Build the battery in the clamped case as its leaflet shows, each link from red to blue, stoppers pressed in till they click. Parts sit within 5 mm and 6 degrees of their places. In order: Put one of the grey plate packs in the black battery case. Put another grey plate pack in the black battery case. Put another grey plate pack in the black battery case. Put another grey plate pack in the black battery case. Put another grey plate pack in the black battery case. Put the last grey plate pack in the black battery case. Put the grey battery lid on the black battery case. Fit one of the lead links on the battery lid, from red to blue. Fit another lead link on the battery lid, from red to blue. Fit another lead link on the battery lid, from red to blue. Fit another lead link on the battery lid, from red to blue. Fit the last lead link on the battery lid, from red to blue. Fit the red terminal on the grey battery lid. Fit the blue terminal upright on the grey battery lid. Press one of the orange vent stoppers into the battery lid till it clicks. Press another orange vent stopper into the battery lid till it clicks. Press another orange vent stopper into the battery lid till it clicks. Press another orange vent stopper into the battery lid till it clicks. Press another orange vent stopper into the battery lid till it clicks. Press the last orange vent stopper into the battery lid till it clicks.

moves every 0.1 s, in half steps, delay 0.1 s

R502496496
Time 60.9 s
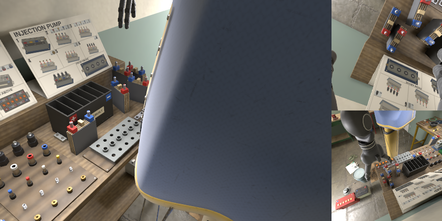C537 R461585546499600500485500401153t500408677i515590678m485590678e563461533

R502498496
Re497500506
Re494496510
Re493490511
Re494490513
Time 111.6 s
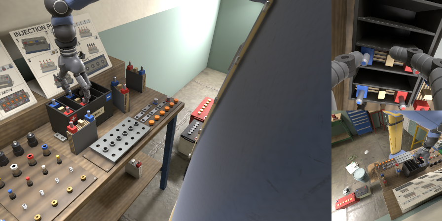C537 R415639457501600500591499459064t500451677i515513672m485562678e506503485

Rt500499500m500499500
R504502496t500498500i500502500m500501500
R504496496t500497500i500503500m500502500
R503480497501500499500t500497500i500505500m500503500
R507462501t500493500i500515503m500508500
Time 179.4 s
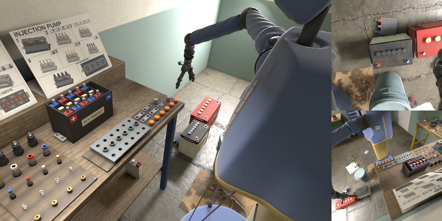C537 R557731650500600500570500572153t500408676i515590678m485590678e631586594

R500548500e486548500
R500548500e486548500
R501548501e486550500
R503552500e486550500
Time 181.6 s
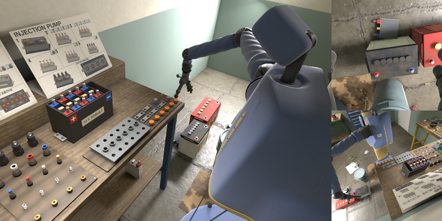C537 R557757650500600500570500572153t500408676i515590678m485590678e631614594

R500540500e487542502
R501548501e487548502
R500554500e486552500
R501558501e484554502
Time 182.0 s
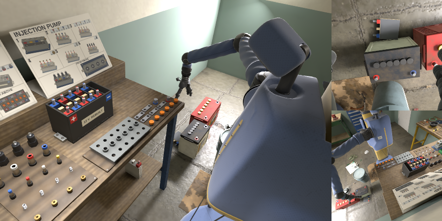C537 R557766650500600500570500572153t500408676i515590678m485590678e632622594

R501562501e482554502
R501558501e484552502
R501552499e487550502
R501552499e489550500
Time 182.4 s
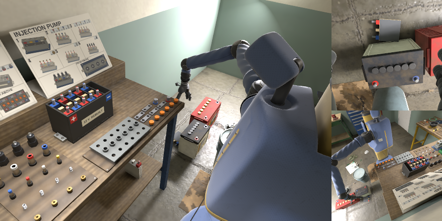C537 R557778650500600500570500572153t500408676i515590678m485590678e631633594

R501550501e489550500
R501548501e489550500
R500548500e489548500
R501550499e489550500
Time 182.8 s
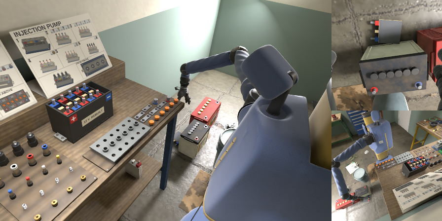C537 R557788650500600500570500572153t500408676i515590678m485590678e631643594

R500550500e489550500
R501550501e489550500
R501552501e487550502
R503548500e490548502
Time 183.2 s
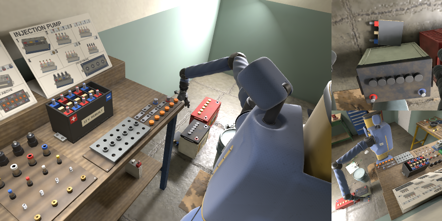C537 R557798650500600500570500572153t500408676i515590678m485590678e631653594

R500548500e490548502
R500550500e489550500
R500554500e487550502
R501552501e489550500
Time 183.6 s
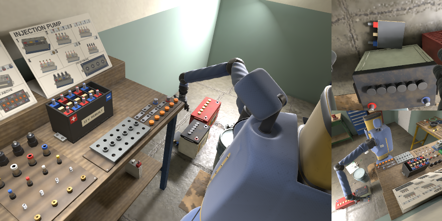C537 R557808650500600500570500572153t500408676i515590678m485590678e631663594

R500550500e490550502
R501546499e492548500
R501548499e492548500
R501550501e490550502
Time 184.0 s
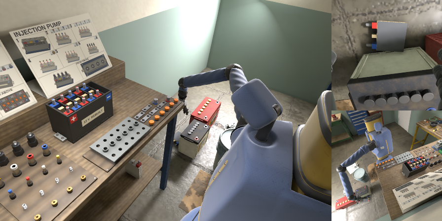C537 R557818650500600500570500572153t500408676i515590678m485590678e631673594

R501552501e489550500
R500548500e492548500
R500550500e492550500
R500550500e492550500
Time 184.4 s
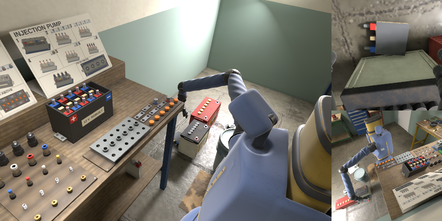C537 R557828650500600500570500572153t500408676i515590678m485590678e631683594

R501550501e490550502
R500550500e490550502
R500550500e492550500
R501548499e492548500
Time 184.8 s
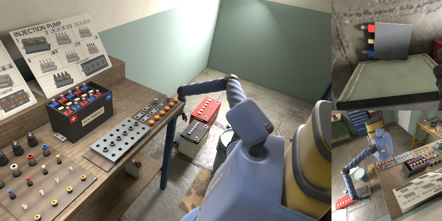C537 R557838650500600500570500572153t500408676i515590678m485590678e631693594

R503548500e492546500
R500548500e492546500
R500544500e494548500
R500538500e497546500
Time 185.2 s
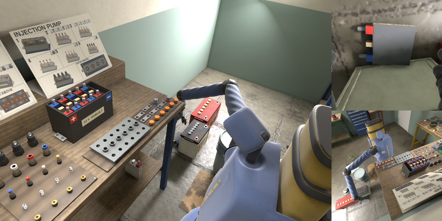C537 R557848650500600500570500572153t500408676i515590678m485590678e631703594

R501532501e494538500
R501526501e490528502
R500518500e490516499
R500512500e491510497
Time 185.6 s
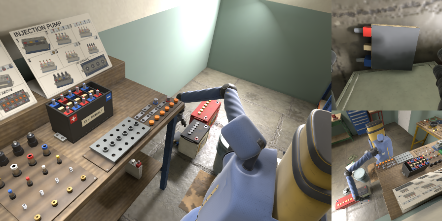C537 R557854650500600500570500572153t500408676i515590678m485590678e631711594

Re490504499
hold
hold
hold
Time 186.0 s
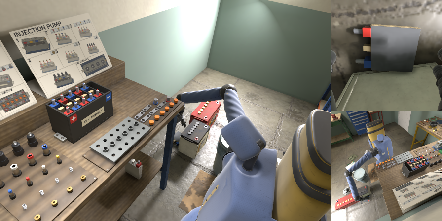C537 R557855650500600500570500572153t500408676i515590678m485590678e631711594

hold
R504512498
R506524497
R511538497
R513548495
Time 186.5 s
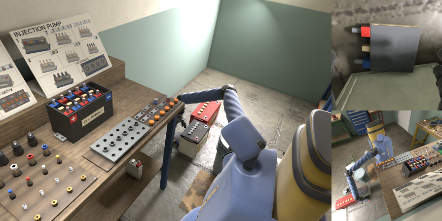C537 R558858649501600500570500572153t500408676i515590678m485590678e631712594

R515552495501498501500
R514552494
R513552495
R508552497
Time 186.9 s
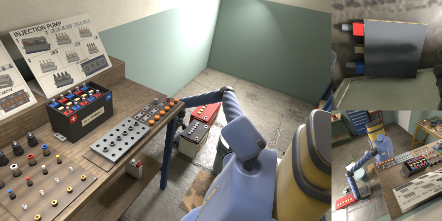C537 R561868649500600500569500572153t500408676i515590678m485590678e629716594

R506548500e486532497
R503544500
R500538500
R497530500
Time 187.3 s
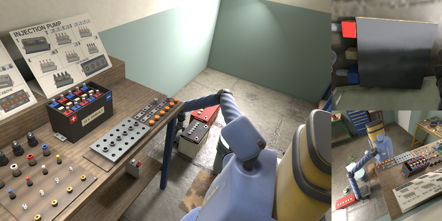C537 R562878648500600500569500572153t500408676i515590678m485590678e627721593

R501524499
R501518499
hold
hold
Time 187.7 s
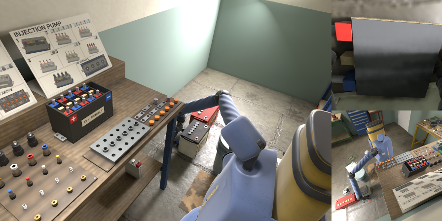C537 R562882648500600500569500572153t500408676i515590678m485590678e624724593

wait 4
R497502500
hold
hold
hold
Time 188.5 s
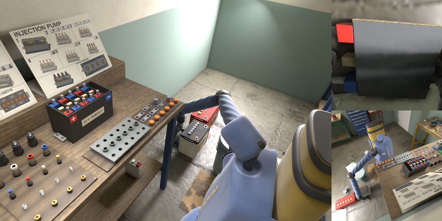C537 R561882648500600500569500572153t500408676i515590678m485590678e624724593

Rt500509500i500492500m500492500
Rt500513500i500488500m500488500
Rt500512500i500489500m500489500
Rt500509500i500489500m500489500
Rt500507500i500501500m500501500
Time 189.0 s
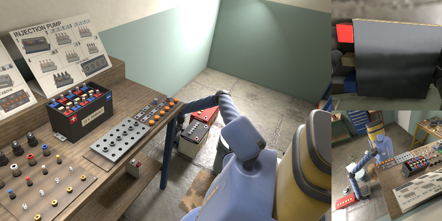C537 R561882648500600500569500572137t500420677i515579678m485579678e624724593

Rt500500501i500500501m500500501
Rt500507503i500489502m500489502
Rt500521504i500476503m500476503
Rt500533503i500469503m500469503
